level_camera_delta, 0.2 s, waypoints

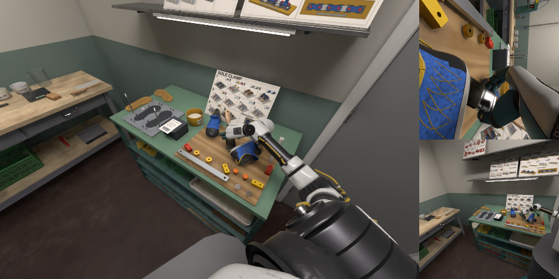R 110 584 601, -6 75 66, -100 -1 -8, 45, tips 14 16 124, 24 75 125, 6 76 125, -10 43 56, -22 42 51. Base. Head -30 45. Camera 670, 0 71 70, 100 0 0

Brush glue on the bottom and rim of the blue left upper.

R487501490500500500485t503531492i498484497m500486496r500500500l500500500 B500500500 E501500
